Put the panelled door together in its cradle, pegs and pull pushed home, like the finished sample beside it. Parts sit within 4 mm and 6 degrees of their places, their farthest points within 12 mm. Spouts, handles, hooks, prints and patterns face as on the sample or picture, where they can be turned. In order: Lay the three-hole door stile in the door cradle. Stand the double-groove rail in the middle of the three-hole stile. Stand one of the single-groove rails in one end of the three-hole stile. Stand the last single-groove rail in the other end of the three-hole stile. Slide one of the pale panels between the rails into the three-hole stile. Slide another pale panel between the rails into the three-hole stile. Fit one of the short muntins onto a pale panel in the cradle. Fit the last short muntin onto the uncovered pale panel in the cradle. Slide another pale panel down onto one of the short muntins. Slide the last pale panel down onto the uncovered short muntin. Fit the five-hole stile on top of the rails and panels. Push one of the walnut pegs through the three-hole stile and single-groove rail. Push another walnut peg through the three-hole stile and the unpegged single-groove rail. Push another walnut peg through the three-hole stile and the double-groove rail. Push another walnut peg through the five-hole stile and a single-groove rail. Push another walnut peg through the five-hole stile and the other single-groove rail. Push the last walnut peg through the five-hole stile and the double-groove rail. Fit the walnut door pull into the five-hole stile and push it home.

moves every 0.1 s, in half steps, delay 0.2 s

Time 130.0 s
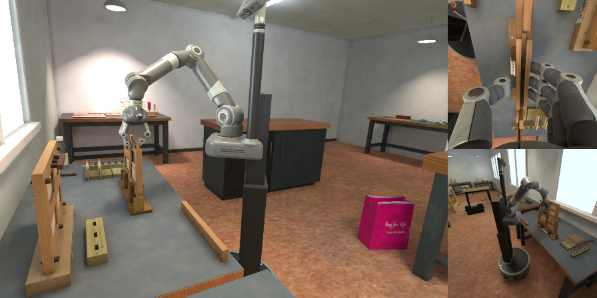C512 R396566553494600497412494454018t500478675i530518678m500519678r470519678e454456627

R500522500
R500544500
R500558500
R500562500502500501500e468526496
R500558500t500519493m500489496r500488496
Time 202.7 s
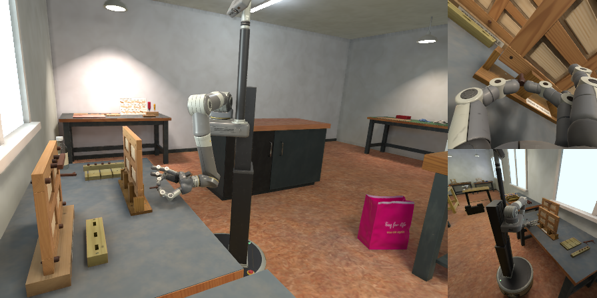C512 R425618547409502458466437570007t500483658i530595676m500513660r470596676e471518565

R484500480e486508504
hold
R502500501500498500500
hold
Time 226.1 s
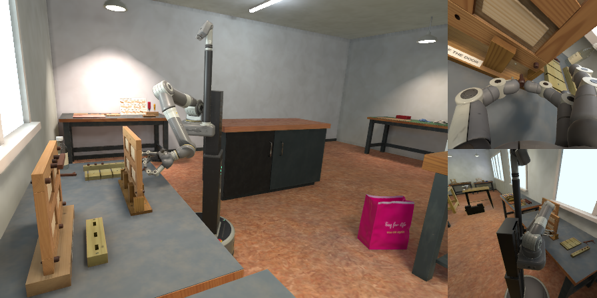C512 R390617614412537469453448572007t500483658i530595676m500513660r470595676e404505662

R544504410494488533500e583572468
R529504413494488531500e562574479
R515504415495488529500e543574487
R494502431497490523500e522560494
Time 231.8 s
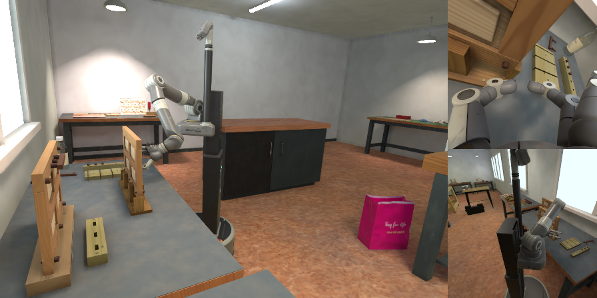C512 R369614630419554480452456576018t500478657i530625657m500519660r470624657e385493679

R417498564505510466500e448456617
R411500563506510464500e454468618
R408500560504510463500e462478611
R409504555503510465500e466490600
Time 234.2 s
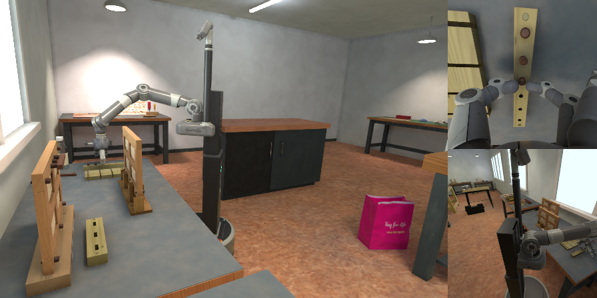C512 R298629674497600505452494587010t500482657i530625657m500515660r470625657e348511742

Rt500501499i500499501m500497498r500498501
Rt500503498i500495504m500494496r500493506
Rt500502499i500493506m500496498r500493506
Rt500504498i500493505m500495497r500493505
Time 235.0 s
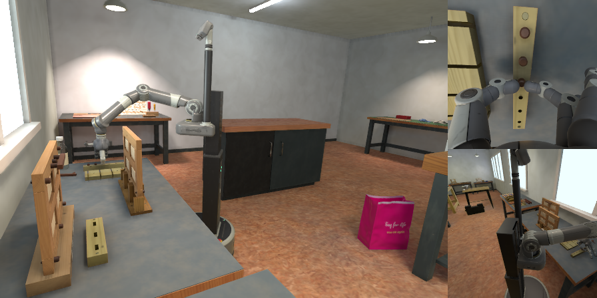C512 R297629674497600505452494588008t500483658i530616664m500513660r470615664e348511742

R500482500i500492505m500490495r500492505
R500470500i500492505r500492505
R502462501t500507497i500492505r500492504
R508458498498498504500
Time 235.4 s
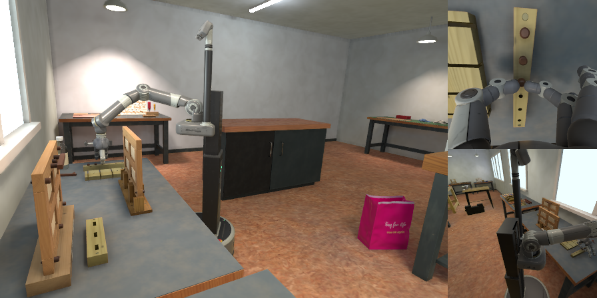C512 R297628674497600504452495588007t500483658i530607670m500513660r470606671e349510742

R518456492496498507500i500496502r500495502
R536452481491500516500
R554454472487500525500
R566454470484500530500t500506496i500498500r500498501
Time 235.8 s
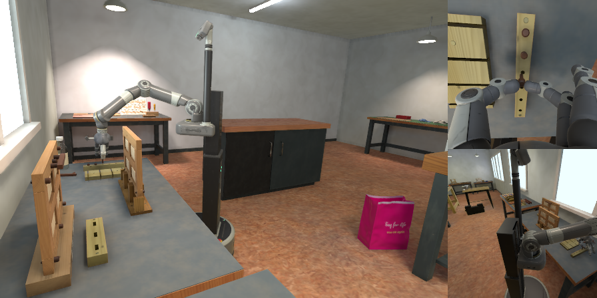C512 R299619673494600503451494587007t500483658i530599675m500513660r470597675e351502744

R570454467484500530500e550408495
R571456466484500530500i500498501e555414482
R571458466482500529500e556422471
R570458467483500527500e553434470
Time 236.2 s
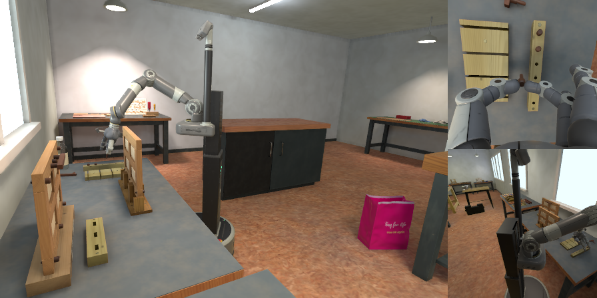C512 R312608667472596492453494588007t500483658i530596676m500513660r470595676e360482745

R566460467486500526500e539456478
R564462466485500528500e524478486
R566460466484500530500e518484480
R570456463481500531500e516488466
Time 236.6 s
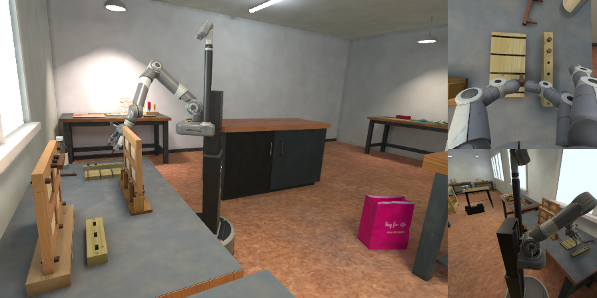C512 R327599659452586480454495589007t500483658i530595676m500513660r470595676e372468740

R571456461480502532500e515494451
R568458462482502533500e515500435
R568458459483500532500e517504423
R568458459483500532500e520510413
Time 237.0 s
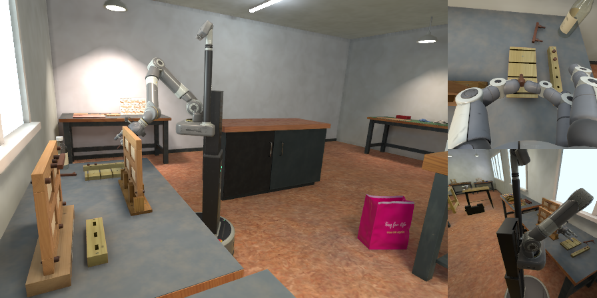C512 R343589651434569470455496589007t500483658i530595676m500513660r470595676e376465733

R568458462482502533500e527518401
R568458459482502533500e535522394
R567458457484502534500e544524390
R562460456484502534500e556526389
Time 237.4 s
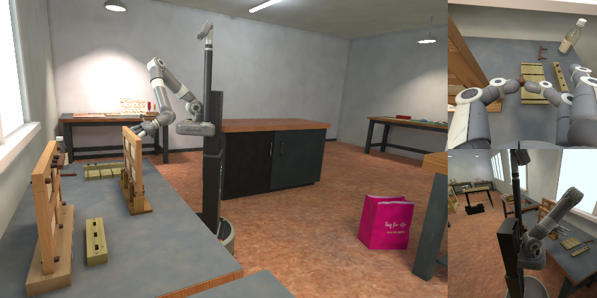C512 R358579642420546461455498589007t500483658i530595676m500513660r470595676e381466715

R562460454482502533500e567526393
R554462452483502532500e570526404
R542466452486502529500e571526420
R523474458489502524500e551522444
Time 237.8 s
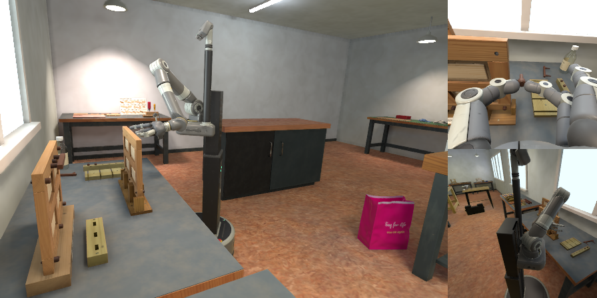C512 R372569632412520457456499590007t500483658i530595676m500513660r470595676e392470692

R503482465491502516500e525518466
R494490478e510512485
Re503506495
hold
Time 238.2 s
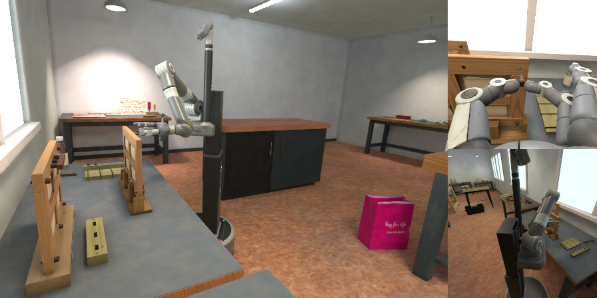C512 R378562622410501456456500590007t500483658i530595676m500513660r470595676e403475680

hold
R499500502499500502500
hold
R496500498
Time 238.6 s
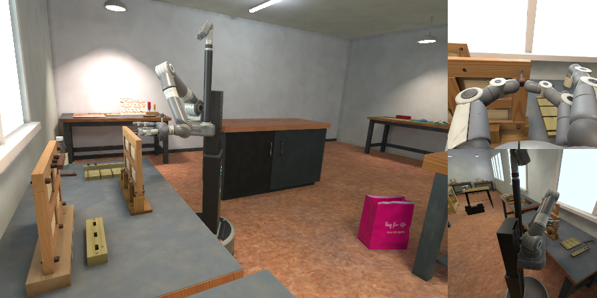C512 R378562621410500457457500590007t500483658i530595676m500513660r470595676e403475679

R487500495
R480500491
R480500491
R486500492
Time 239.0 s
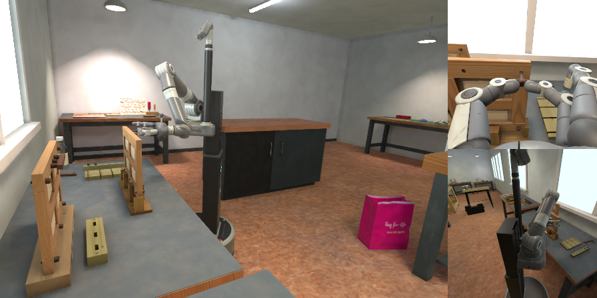C512 R376562621410499457457500590007t500483658i530595676m500513660r470595676e403475679

R488500493e482504508
R488498493
R487498495
R487498495
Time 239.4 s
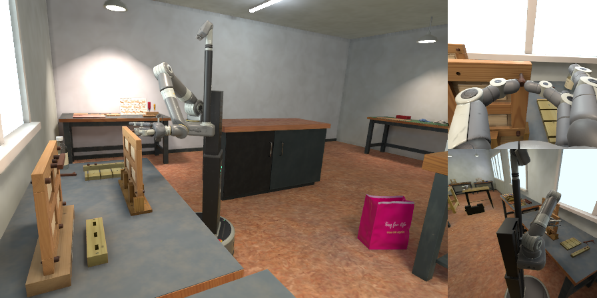C512 R373562619410499457457500590007t500483658i530595676m500513660r470595676e399476681

R489498494
R489498494
hold
hold
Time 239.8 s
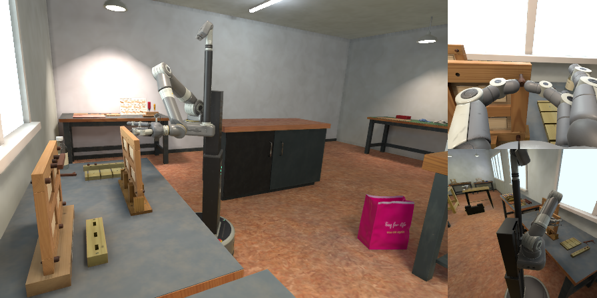C512 R370562618410499457457500590007t500483658i530595676m500513660r470595676e397477682

R496500500
R489500496t500510494i500502499m500485492r500502499
R481500492t500513492i500501499m500481489
R478502490m500480488r500501500
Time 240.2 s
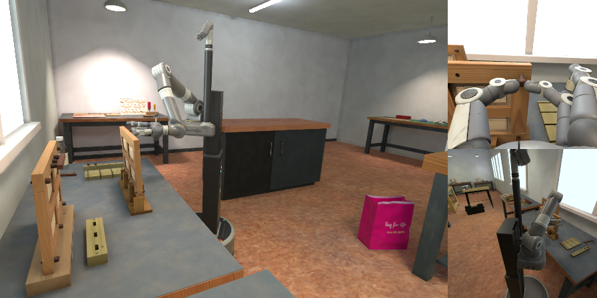C512 R370562617410499457457500590007t500483658i530595676m500513660r470595676e397477682

R478502490i500499500r500499501
R478502490501502498500
R476502489e483508507
R476502489e481510506
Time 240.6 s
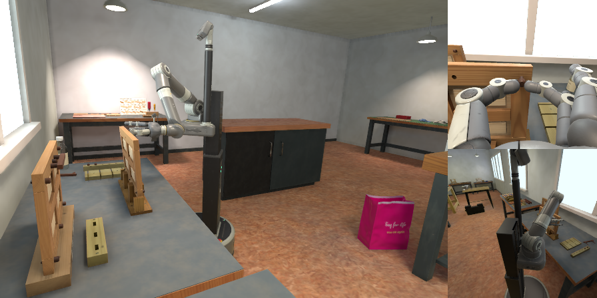C512 R367562616410499457457500590007t500483658i530596676m500513660r470596676e395477683

R475502491
R475500491500502500500
R477500492
R476500489
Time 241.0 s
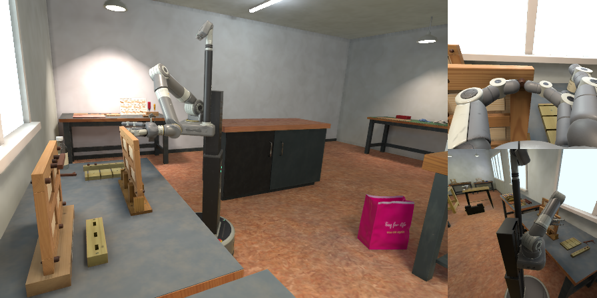C512 R363562614410500457457500590007t500483657i530595676m500514660r470595676e392478684

R477502492
R477502492
hold
hold
R488502498t500506497m500488495
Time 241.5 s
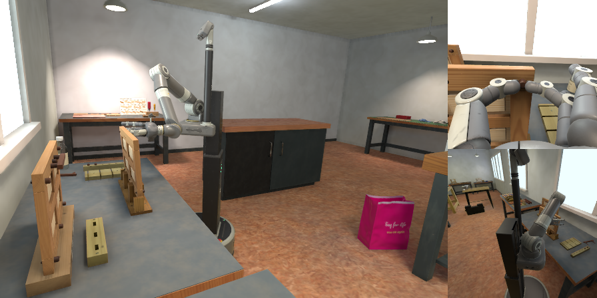C512 R363562613410500457457500590008t500484656i530595676m500515659r470595676e392479684

R495502502t500501500m500499500
R495502502t500499500m500501500
Rt500497500m500503500
R493500501t500497500m500504501
R499500502
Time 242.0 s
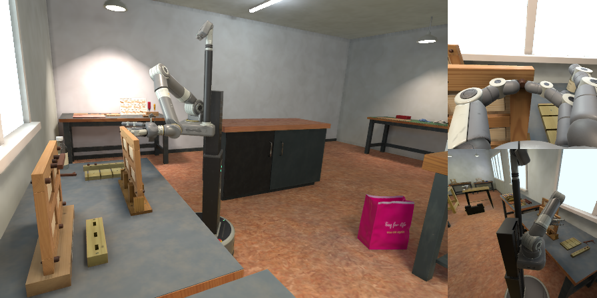C512 R364562614409500458458500591008t500483656i530595676m500515659r470595676e393478684

R521500511t500498500
R539500524
R544500528i500507497r500507497e524490490
R537504532502500496500t500499501i500518490m500501500r500517491e517490498
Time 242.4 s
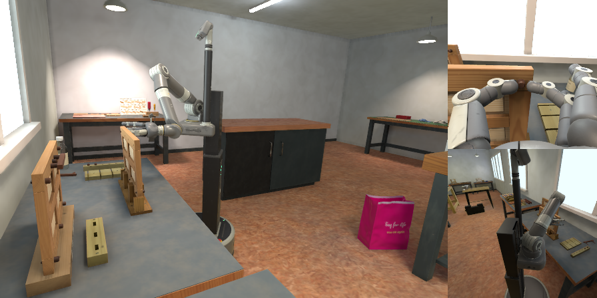C512 R365562615409500458458500591015t500480656i530595676m500518659r470595676e394478683

R513514539506500489500i500520488r500518489e496486516
R490522547510500482500i500518488r500514490e472482539
R465530556513502475500t500500501i500513490r500512491e449478565
R450538562516500470500t500500501i500509493r500512491
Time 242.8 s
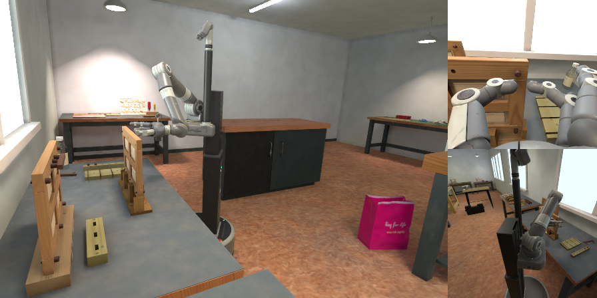C512 R372563621410503457457500590016t500479657i530606671m500519660r470606671e397475683

R442540560517500468500i500506495
R438542555518500467500
R435542549518498467500r500501498
R431544547518498467500i500501499r500501499e461482609
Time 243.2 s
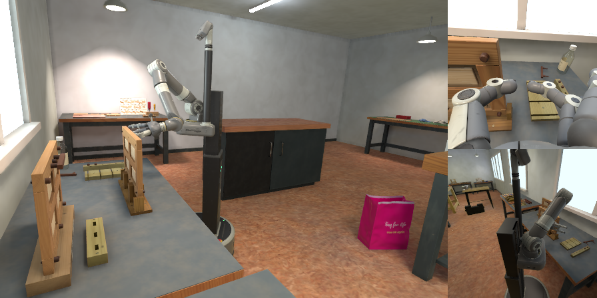C512 R362572635413528460458498591017t500479658i530623658m500519660r470623658e385470701

R429544543519498465500e469486604
R426542540519498465500e479490593
R424542536516500466500
R423544533516500466500
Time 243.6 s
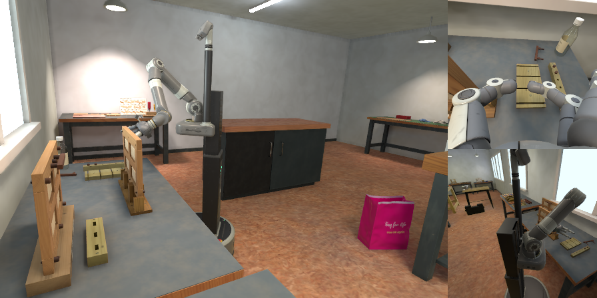C512 R347583646423554466457496590017t500479658i530624657m500519660r470625657e377466723

R421546532519498465500
R422544530518498467500
R428540527514500469500
R433536523515500472500
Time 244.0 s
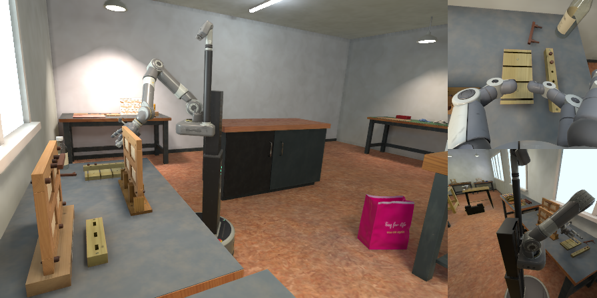C512 R330593654440576475456495589017t500479658i530625657m500519660r470625657e373467736

R430538524515498472500e449558527
R427542526516498470500e432586541
R422546530517498468500e436596529
R424546527517498468500e442600510
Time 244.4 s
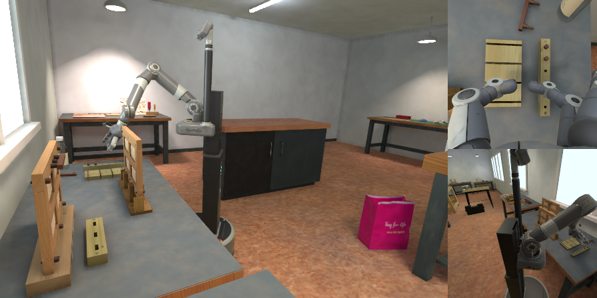C512 R314602659459590484454495589017t500479658i530625657m500519660r470625657e366474740

R429546525516500470500
R435544524515500472500
R442540519513500475500e470598472
R458538514510500482500
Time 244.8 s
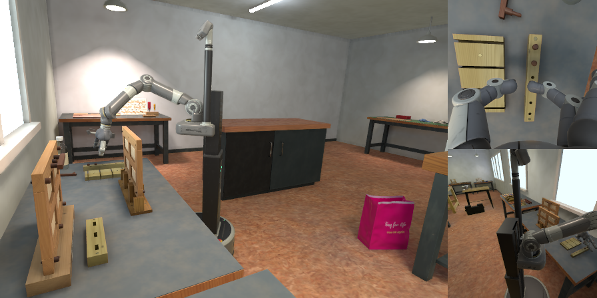C512 R298613666482598496453495588017t500479658i530625657m500519660r470625657e353496743

R475534509506500489500
R488516505
R497504501
R500498500501500503500
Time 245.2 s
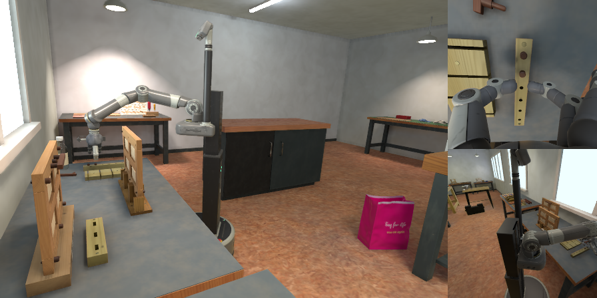C512 R289622669498600504452496587017t500479658i530625657m500519660r470625657e348514737

hold
R500502500
R499516502
R500530500t500505500m500496501
